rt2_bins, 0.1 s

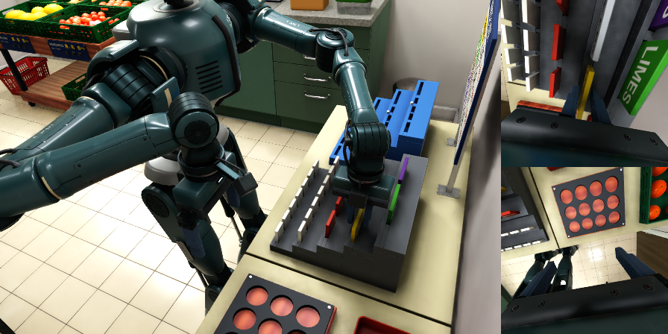R 299 -348 283, 0 0 -100, 0 -100 0, 110. L 492 -113 134, 0 -1 -100, 100 -1 0, 22. Base. Camera 589 -691 756, -41 66 -63, 89 45 -10

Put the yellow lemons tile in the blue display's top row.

0 128 128 128 128 128 128 0 128 128 128 128 128 128 254 128 128 128
